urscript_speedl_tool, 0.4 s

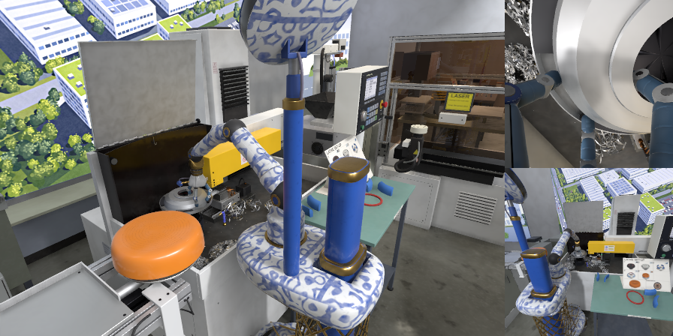R -303 733 1385, -5 100 2, 4 -2 100, 69, tips 0 -42 146, 37 22 146, -37 20 146. Base. Camera 947, -1 38 93, 100 4 0

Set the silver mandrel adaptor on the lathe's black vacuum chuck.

speedl(in_tool([0.002, 0.003, 0.001, 0.00, 0.00, 0.00]), a=5)
rq_move(166)
set_thumb([0.000, 0.033, -0.010])
set_index([-0.033, -0.022, -0.029])
set_middle([0.037, -0.023, -0.024])
set_base([0.000, 0.000, 0.000])
